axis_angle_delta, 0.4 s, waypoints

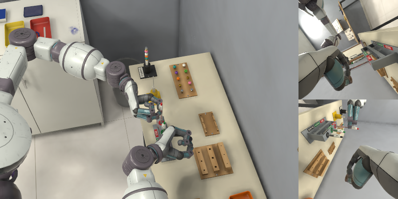R 760 -77 1002, 84 -29 -47, 36 93 5, 0, tips 24 49 132, 28 66 135, 9 55 85. L 720 128 967, 82 -57 -6, 56 82 -10, 0, tips 25 -45 133, 27 -68 136, 9 -55 81. Base. Camera 416 -693 2241, 17 56 -81, 94 -34 -3

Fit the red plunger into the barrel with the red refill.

right gripper: 0.0; thumb: 0.1 0.2 0.0; index: 0.0 -0.1 -0.1; middle: 0.0 0.0 0.0
left position: 0.0 0.1 -3.8; thumb: 0.0 -0.3 -0.1; index: 0.1 0.3 -0.2; middle: 0.0 0.1 0.0
base: 0.0 0.0 0.0
